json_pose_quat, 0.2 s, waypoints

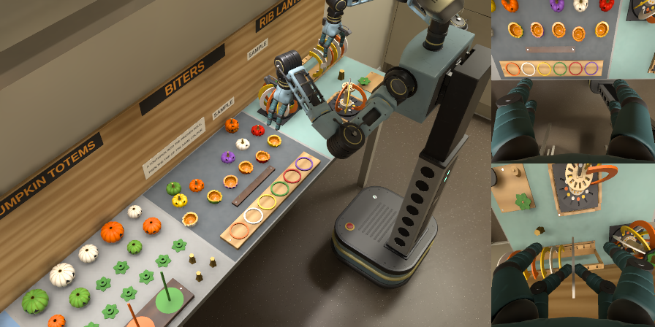R 492 -72 254, 1 0 -100, 12 99 0, 87, tips 19 -52 131, 19 51 131, -19 8 130, -19 -8 129. L 338 458 339, 0 0 -100, 0 -100 0, 112, tips 19 66 131, 19 -66 131, -19 -66 131, -19 66 131. Base. Camera -385 1499 1514, 44 -50 -75, -76 -64 -2
{"right": {"position": [0.492, -0.072, 0.254], "rotation": [0.003, 0.059, 0.998, -0.002], "gripper": 0.087, "thumb": [0.019, -0.052, 0.131], "index": [0.019, 0.051, 0.131], "middle": [-0.019, 0.008, 0.130], "ring": [-0.019, -0.008, 0.129]}, "left": {"position": [0.338, 0.458, 0.339], "rotation": [0.002, 1.000, 0.000, 0.001], "gripper": 0.112, "thumb": [0.019, 0.066, 0.131], "index": [0.019, -0.066, 0.131], "middle": [-0.019, -0.066, 0.131], "ring": [-0.019, 0.066, 0.131]}, "base": [0.000, 0.000, 0.000]}

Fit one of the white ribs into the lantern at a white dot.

{"right": {"position": [0.428, -0.050, 0.292], "rotation": [-0.006, 0.119, 0.993, -0.003], "middle": [-0.019, 0.003, 0.127], "ring": [-0.019, -0.003, 0.127]}}
